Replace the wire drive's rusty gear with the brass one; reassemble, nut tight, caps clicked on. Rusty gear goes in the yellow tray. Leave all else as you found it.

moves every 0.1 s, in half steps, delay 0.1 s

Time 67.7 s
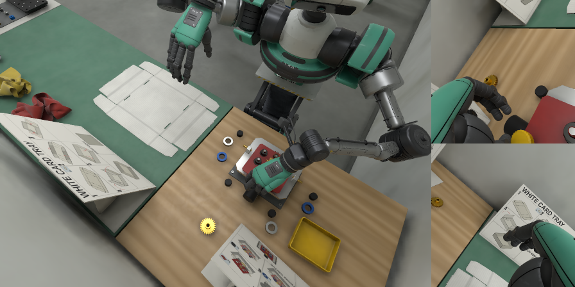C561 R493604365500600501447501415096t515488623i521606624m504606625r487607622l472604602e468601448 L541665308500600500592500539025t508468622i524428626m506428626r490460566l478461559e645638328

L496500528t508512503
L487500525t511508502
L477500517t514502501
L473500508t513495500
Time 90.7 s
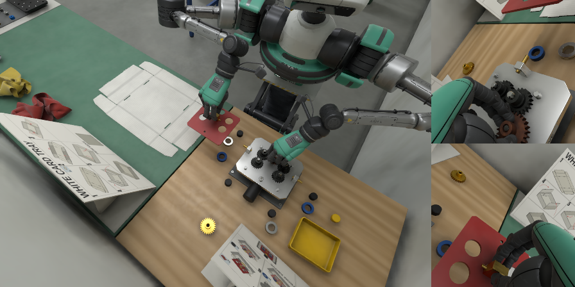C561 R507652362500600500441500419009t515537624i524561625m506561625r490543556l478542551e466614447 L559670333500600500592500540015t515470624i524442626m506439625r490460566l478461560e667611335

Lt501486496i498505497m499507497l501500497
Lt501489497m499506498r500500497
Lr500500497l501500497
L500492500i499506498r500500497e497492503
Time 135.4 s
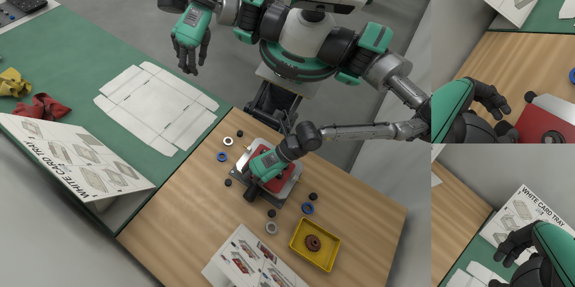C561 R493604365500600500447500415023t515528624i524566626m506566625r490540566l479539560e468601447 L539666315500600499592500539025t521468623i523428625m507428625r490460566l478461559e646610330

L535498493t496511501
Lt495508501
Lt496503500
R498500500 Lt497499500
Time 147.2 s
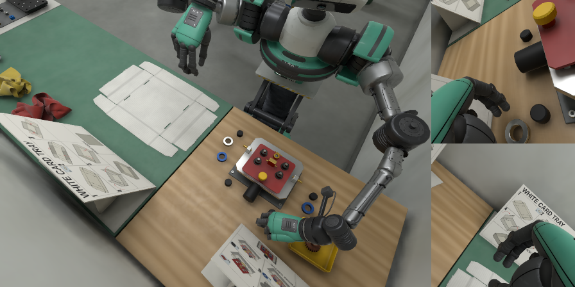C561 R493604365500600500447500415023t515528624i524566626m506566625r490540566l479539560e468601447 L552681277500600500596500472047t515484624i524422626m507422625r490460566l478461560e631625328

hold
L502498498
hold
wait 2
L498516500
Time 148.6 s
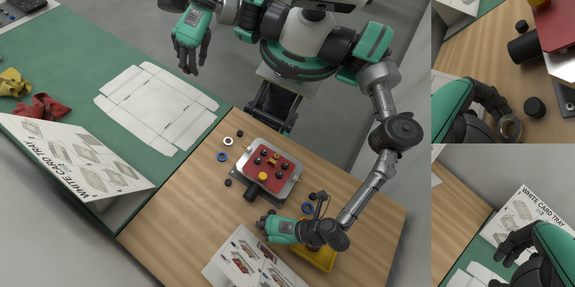C561 R493604365500600500447500415023t515528624i524566626m506566625r490540566l479539560e468601447 L552688277500600500596500472036t515482625i524429626m506431626r490460566l478461560e629628328

Lt500494499i500504499m500501499
Lt500489498i499506499m500503498r500499498l501499498
Lt501486498i499507499m500505498r500500497
Lt501489499r500500497l501499497
L500490500t501489498r500500497
L500470500t501489498i499507498r500500497l500500498
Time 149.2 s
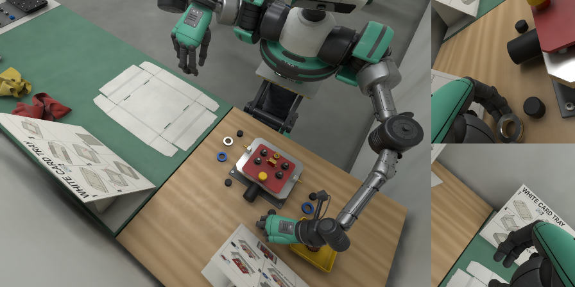C561 R493604365500600500447500415023t515528624i524566626m506566625r490540566l479539560e468601447 L552688277500600500596500472033t515479624i524430626m507432625r490460563l479460557e629628328

L500440498t501490498r500500497l500500498
L500410500t501492499i500505499m500503499r500500497l500500498
L500390508l500499498e514448499
L504388520t501490498i499506499m499504499r500499497l500499498
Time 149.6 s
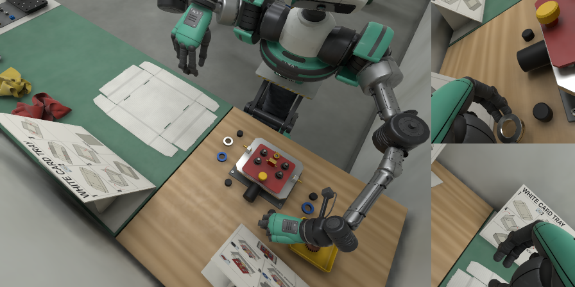C561 R493604365500600501447501415023t515528624i524566626m506566625r490540566l479539560e468601447 L552678277500600500596500472033t515480624i524431625m507432625r490460560l479460555e631624327

L509406533500508500500t501489498l500499498
L513438550500524500500t501488498l500499498
L518466568502536500500i499507498r500499499
L523486581502540500500
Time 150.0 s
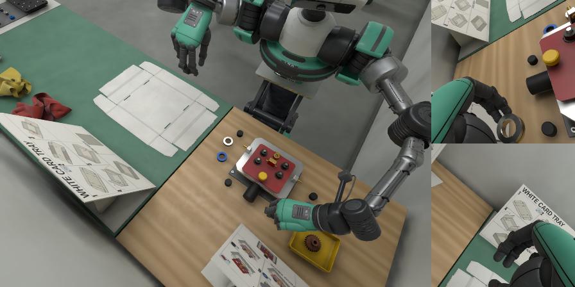C561 R493604365500600500447501415023t515528624i524566626m506566625r490540566l479539560e468601447 L554659283500600499594500466033t515479624i523431626m506432625r490459557l478459552e636616328

L525494589502540500500r499499499l500500499e544498505
L526500595502542500500e542496507
L524500595502542500500e536498507
L524498595502540500500e537500509
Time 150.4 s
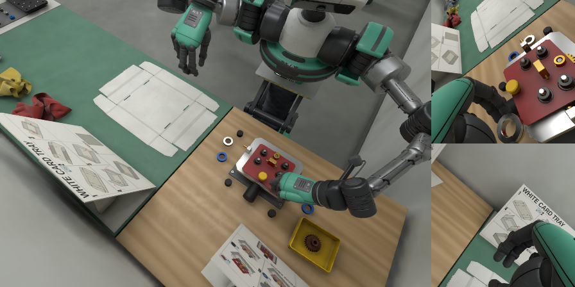C561 R493604365500600501447501415023t515528624i524566626m506566625r490540566l479539560e468601447 L559658300500600499581499441033t515479624i523431625m506433625r490458556l478458551e645615329

L524502593502540500500e528502506
L525502591502540500500
L519512572502532500500
L512526545502518500500
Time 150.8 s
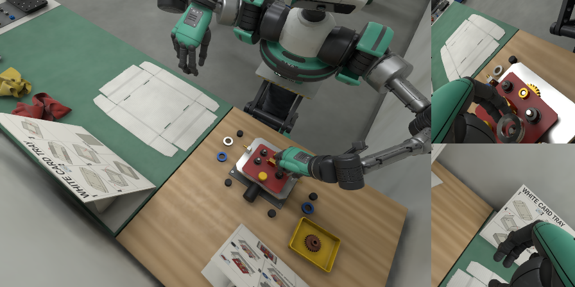C561 R493604365500600500447500415023t515528624i524566626m506566625r490540566l479539560e468601447 L564658318500600498562499421033t515479624i523431625m506433625r490458556l478458551e652615330

L504528518
L501518504502502500500t500489498r500499500
hold
hold
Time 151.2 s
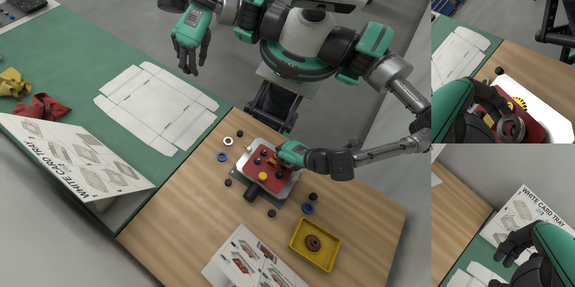C561 R493604365500600500447501415023t515528624i524566626m506566625r490540566l479539560e468601447 L565662324500600499555499416033t515479624i523431625m506433625r490458556l478458551e653617331

L500498502
hold
hold
L500502500
L500506500
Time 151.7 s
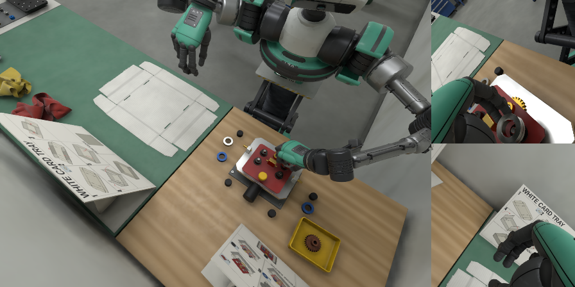C561 R493604365500600500447500415023t515528624i524566626m506566625r490540566l479539560e468601447 L565662324500600499555499416033t514479624i523431625m506432625r490457556l478458551e653617331

L502510500
L502510500
L500510500
L500510500
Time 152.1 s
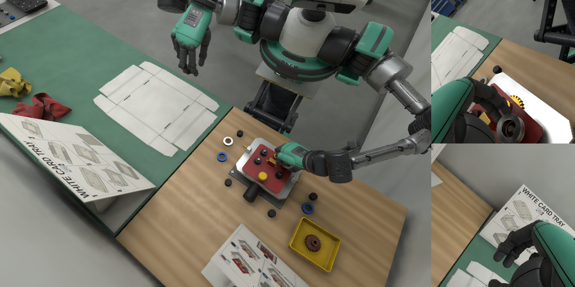C561 R493604365500600500447501415023t515528624i524566626m506566625r490540566l479539560e468601447 L565664324500600499555499416033t514479624i523431625m506432625r490457556l478458551e653618331

L500510500
L500510500
L500512500
L502512500
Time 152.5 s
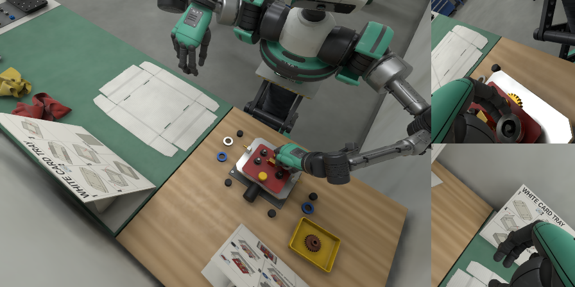C561 R493604365500600500447500415023t515528624i524566626m506566625r490540566l479539560e468601447 L565666324500600499555499416033t514479624i523431625m506432625r490457556l478458551e653619331

L502508500
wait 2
L500500500
hold
Lt501491499i500506499m501504499
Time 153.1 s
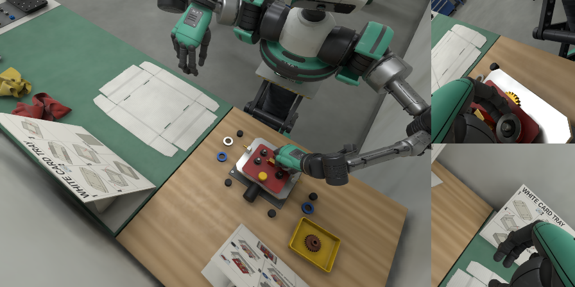C561 R493604365500600500447500415023t515528624i524566626m506566625r490540566l479539560e468601447 L565668324500600499555499416033t514479624i523431625m506432625r490457556l478458551e653619331

Lt500497500i500502500m500501500
L502498500t500501500i500499500m500499500
Lt500501500
Lt500502500i500498500m500498500
Lt500502500i500498500m500498500
Lt500505500i500495500m500494500r500500501l500500501
Lt501503500i500495500m500492500r500501502l501501504
L500492502i500496500r500502506l500501503
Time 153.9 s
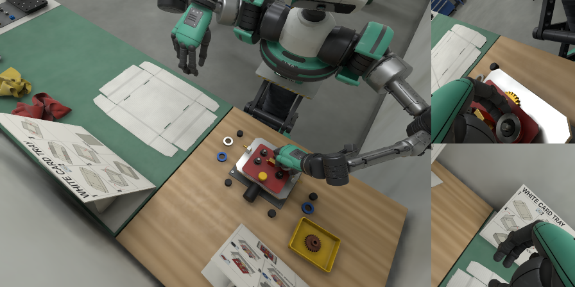C561 R493604365500600500447501415023t515528624i524566626m506566625r490540566l479539560e468601447 L565668324500600499555499416041t514483625i524426626m506428626r490457556l478458551e653619331

L498474502m500497500r500501504l501502505
L491452506500498500500l500500503e494476499
L472440520500494500500r500500502l500500503
L447444538500488500500l500500502
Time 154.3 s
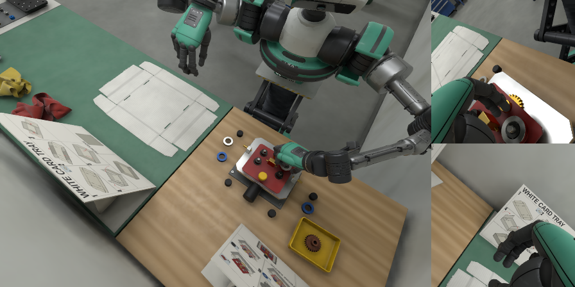C561 R493604365500600500447501415023t515528624i524566626m506566625r490540566l479539560e468601447 L565663324500600499555499417047t515485625i524423626m506422626r490459561l478460556e653617331

L424466557500484500500r500500502
L410486566500480500500r500500502l501500501e449486490
L405498571500480500500r500500502l501500501e441484492
L403500572500478502500r500500502e438480495
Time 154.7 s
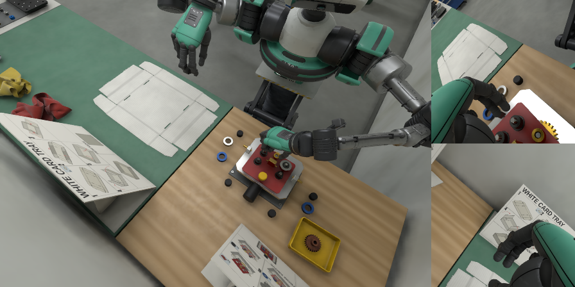C561 R493604365500600500447500415023t515528624i524566626m506566625r490540566l479539560e468601447 L551656334501600499563499423047t515485625i524423626m506422626r490459564l478460558e645614329

L403504572500478502500l500501501
L409516571500478502500r500501501
L417540563500480502500
L430568554500484502500e439508503
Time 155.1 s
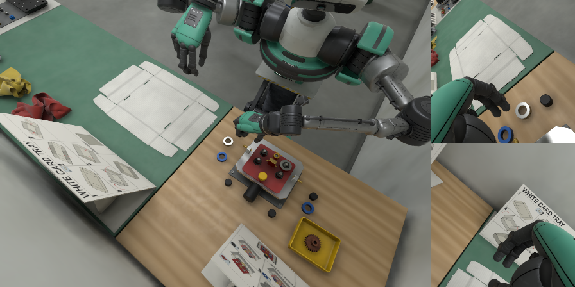C561 R493604365500600501447501415023t515528624i524566626m506566625r490540566l479539560e468601447 L532657348501600500574499433047t515485625i524423626m506422626r490459566l478461559e631610328

L447592540498488502500e449520503
L465596526498492502500e462528502
L481582514
L491558508500498502500
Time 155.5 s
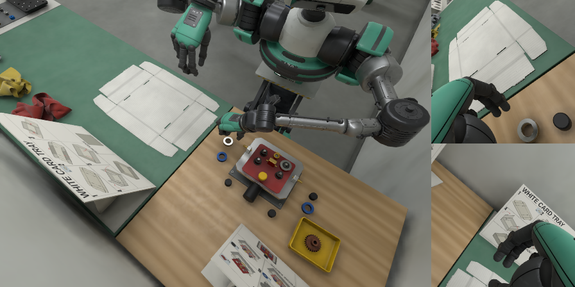C561 R493604365500600500447500415023t515528624i524566626m506566625r490540566l479539560e468601447 L521673357501600500580499440047t515485625i524423626m506422626r490460566l478461559e620614329

L498530502
hold
hold
hold
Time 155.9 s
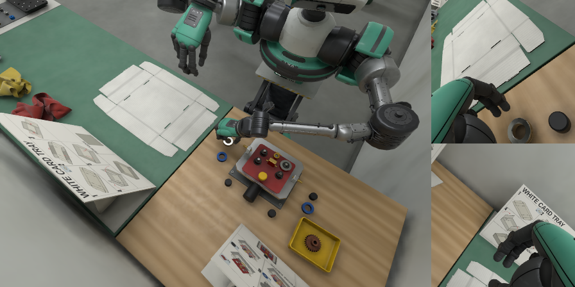C561 R493604365500600500447501415023t515528624i524566626m506566625r490540566l479539560e468601447 L519680358500600500580500440047t515485625i524423626m506422626r490460566l478461559e619617329

L500516502
L502534502t500497500i500503500m500504500
L503540503t500495500i500505500m500506500
L502532502t500495500i500505500
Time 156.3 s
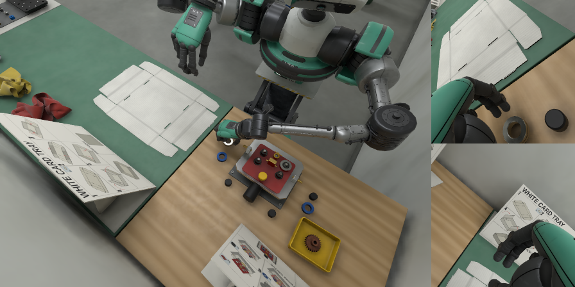C561 R493604365500600500447500415023t515528624i524566626m506566625r490540566l479539560e468601447 L520685358500600500580500440044t515483625i524424626m506424626r490460566l478461559e618619329

L500518500t500495500i500506500m500506500
Lt500496500i500505500m500506500
Lt500499500i500501500m500506500
Lt500496499i499502499m500502499
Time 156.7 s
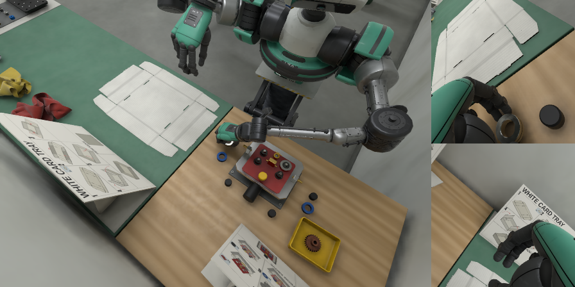C561 R493604365500600500447500415023t515528624i524566626m506566625r490540566l479539560e468601447 L519688358500600500580500441035t515480625i524429626m506430626r490460566l478461559e618621329

Lt501491498i499503499m500502498r500499498l501500498
Lt501488498i499504499m500503498r500500497
Lt501491499r500500497l501499497
Lm500504499r500500497
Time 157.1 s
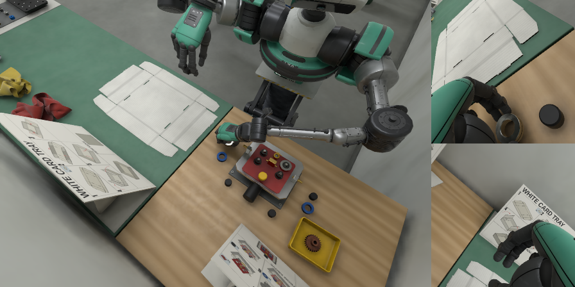C561 R493604365500600500447501415023t515528624i524566626m506566625r490540566l479539560e468601447 L520688358500600500580500441034t515478624i523429625m506430625r490460564l479461558e618621329

Li500505499r500500497l501499498
L500490502t500491498r500500497l500500498e498486500
L500472500r500500497l500500498
L503446497t500490498m500505498l500500498
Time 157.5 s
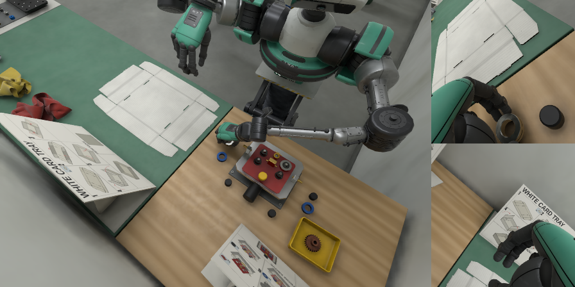C561 R493604365500600500447501415023t515528624i524566626m506566625r490540566l479539560e468601447 L520687358500600500580500440034t515478624i524429625m506430625r490460560l479460555e618620329

L510420492r500499497l500499498
L517404486t501489498i499506499l500499498
L526398480t501488498m500505499l500499498e537456500
L539408471r500499499
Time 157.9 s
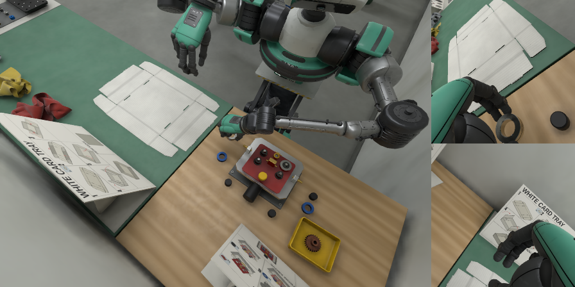C561 R493604365500600500447501415023t515528624i524566626m506566625r490540566l479539560e468601447 L522671356500600500580500440033t515478624i524430625m506430625r490459557l478459552e622615328

L554424458l500499499
L570450446m500506498r500499499
L581474438e580504501
L585492437e575508505
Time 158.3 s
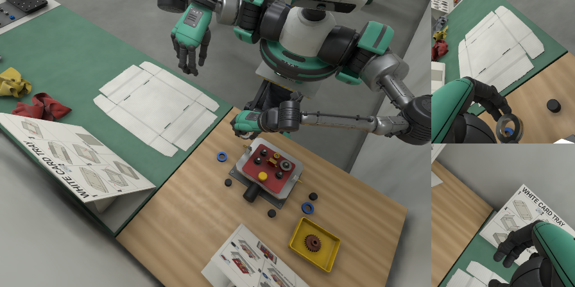C561 R493604365500600500447501415023t515528624i524566626m506566625r490540566l479539560e468601447 L534657347500600500580500441033t515478624i524429625m506430625r490458556l478458551e633610328

L583504437500502498500e571514507
L563512452e553516507
L537528474e528512504
L512530491
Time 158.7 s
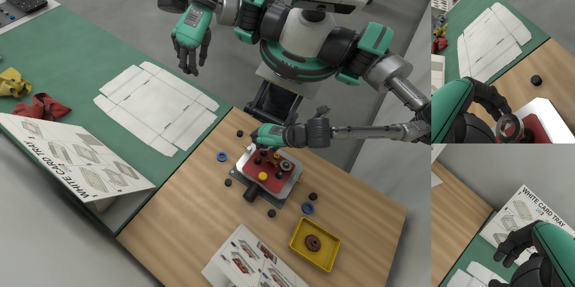C561 R493604365500600500447500415023t515528624i524566626m506566625r490540566l479539560e468601447 L548658336500600499580500440033t515478624i524429625m506430625r490458556l478458551e648612330

hold
L500504500
hold
hold
hold
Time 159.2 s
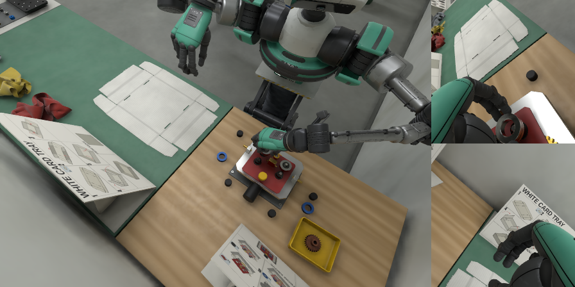C561 R493604365500600500447501415023t515528624i524566626m506566625r490540566l479539560e468601447 L549662336500600499580499440033t515478624i524429625m506430625r490458556l478458551e649613330

hold
L498504502
L497508505
L497510505
L498510502
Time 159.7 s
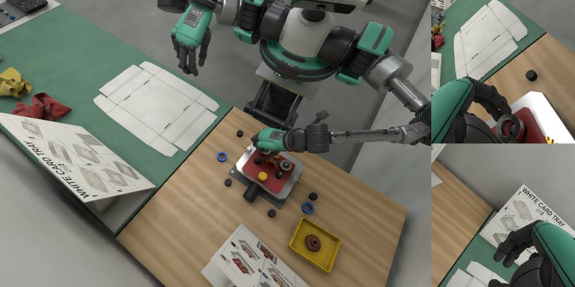C561 R493604365500600500447501415023t515528624i524566626m506566625r490540566l479539560e468601447 L549663336500600499580499440033t515478624i524429625m506430625r490458556l478458551e649614330

L500510500
L500510500
L500510500
L500510502
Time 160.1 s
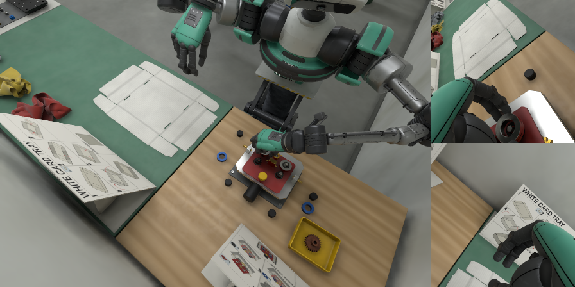C561 R493604365500600500447501415023t515528624i524566626m506566625r490540566l479539560e468601447 L549665336500600499580499440033t515478624i524429625m506430625r490458556l478458551e649615330

L500512502
L500510500
L500510500
L500510500
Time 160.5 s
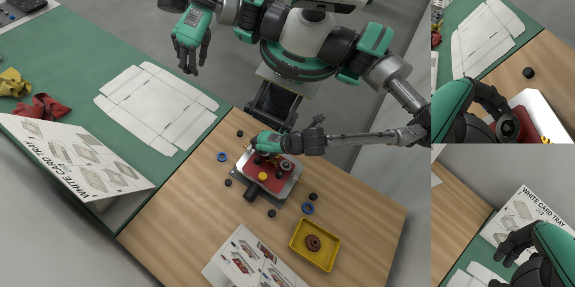C561 R493604365500600500447501415023t515528624i524566626m506566625r490540566l479539560e468601447 L549667336500600499580499440033t515478624i524430625m506430625r490458556l478458551e649615330

hold
L500498500
L500498500
hold
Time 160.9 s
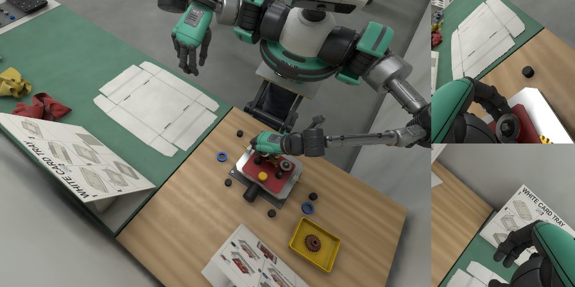C561 R493604365500600500447500415023t515528624i524566626m506566625r490540566l479539560e468601447 L549668336500600499580500440033t515478624i524430625m506431625r490458556l478458551e649616330

hold
hold
hold
Lt501492498i500504499m500503499r500499500
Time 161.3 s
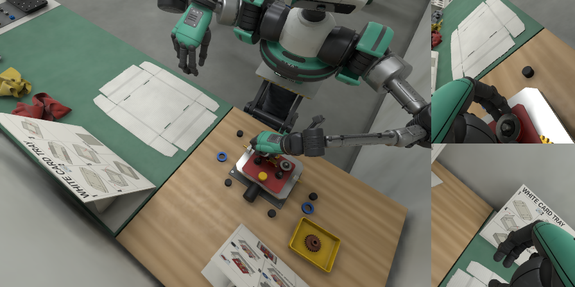C561 R493604365500600500447500415023t515528624i524566626m506566625r490540566l479539560e468601447 L549668336500600499580499440033t515478624i524430625m506430625r490458556l478458551e649616330

L500498502t500498500i500501500m500501500r500499500
Lt500501500i500499500m500499500r500501500
Lt500501500i500498500m500498500r500501500
L500498500t500501500i500498500m500498500
Lt500502500i500497500m500497500
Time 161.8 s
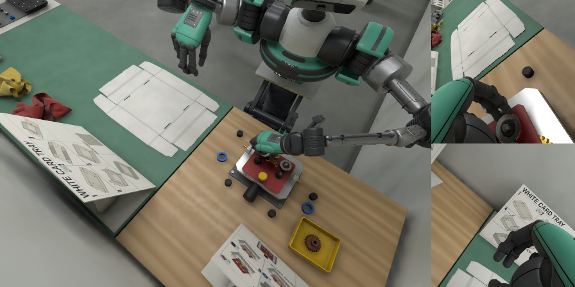C561 R493604365500600500447501415023t515528624i524566626m506566625r490540566l479539560e468601447 L549668336500600499580499440036t515480625i524428625m506429625r490458556l478458551e649616330

Lt500505500i500494500m500493500r500501502l500501501
L500492500t500504500i500495500r500501506l501502505
L500474500l500501503
L492456502l501502504
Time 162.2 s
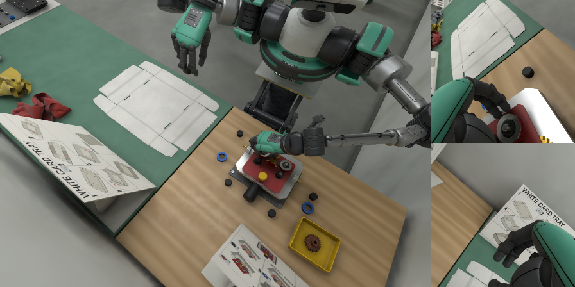C561 R493604365500600500447500415023t515528624i524566626m506566625r490540566l479539560e468601447 L549667336500600499580499440046t515484625i524423625m506424625r491459558l478459553e649616330

L468444505r500500502l501502503
L438446507r500500502
L410468511l500500502e412478492
L395492514500498500500t500499500r500500502e397486495
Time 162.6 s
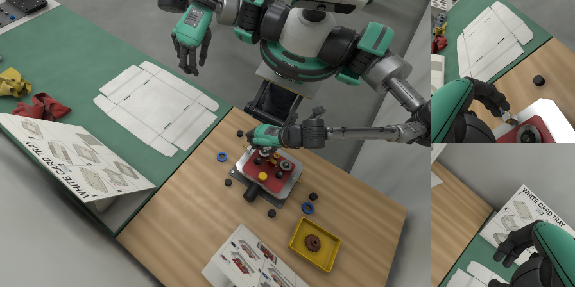C561 R493604365500600500447500415023t515528624i524566626m506566625r490540566l479539560e468601447 L543657337500600499580499440048t515485625i524422625m506422625r491459563l479462557e643612329

L389504515l500500501e394492502
L397518514r500500502l500500501e399504507
L412546510l500500501e416518510
L436576507e436536507
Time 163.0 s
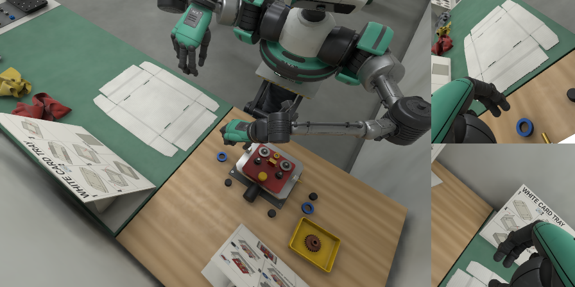C561 R493604365500600501447501415023t515528624i524566626m506566625r490540566l479539560e468601447 L522657340501600500580499440047t515484625i524422625m506422625r491459565l479461559e622611329

L466596505e466544503
L490596500e488542501
L502576500
L504550501
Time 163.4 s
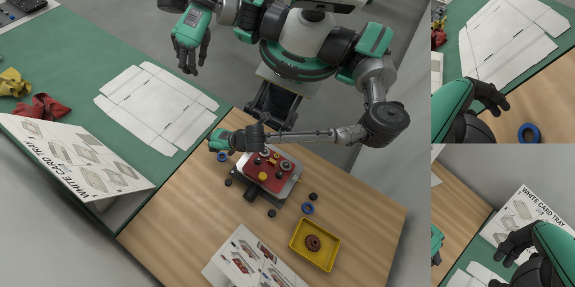C561 R493604365500600500447501415023t515528624i524566626m506566625r490540566l479539560e468601447 L513674341501600500580499440047t515484625i524422625m506422625r491459566l479461559e613618330

L502524502
hold
hold
hold
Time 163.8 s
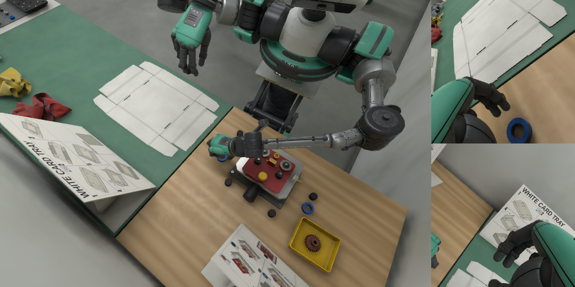C561 R493604365500600500447501415023t515528624i524566626m506566625r490540566l479539560e468601447 L513681341500600500580500440047t515484625i524422625m506422625r491459566l479461559e613621330

L500516500
L500532502t500497500i500503500m500503500
L500538502t500495500i500505500m500505500
L500530500t500495500i500505500
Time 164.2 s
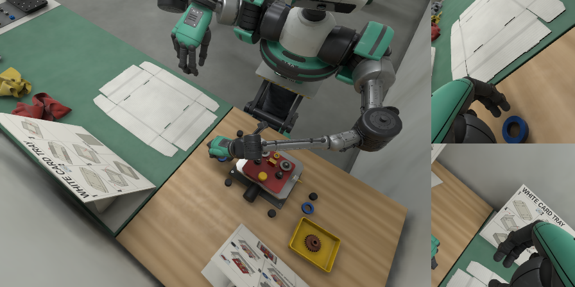C561 R493604365500600500447500415023t515528624i524566626m506566625r490540566l479539560e468601447 L513685341500600500580500441044t515483625i524424625m506423625r491459566l479461559e613623330

L500518500t500495500i500505500m500505500
Lt500495500i500505500m500505500
Lt500499500i500501500m500505500
Lt500499500i499502500m501500500
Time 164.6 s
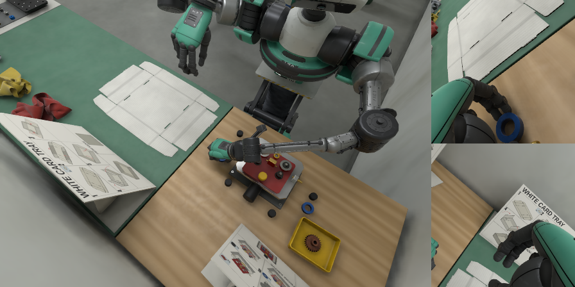C561 R493604365500600500447500415023t515528624i524566626m506566625r490540566l479539560e468601447 L513688341500600500580500441035t515479625i524428626m506429626r491459566l479461559e613625330

Lt501494498i499503499m500501499r500500499
Lt501489498i499505499m500503499r500500497l501499498
Lt501487497i499506498m500505498
Li499507499r499500497l501499497
Lr499500497
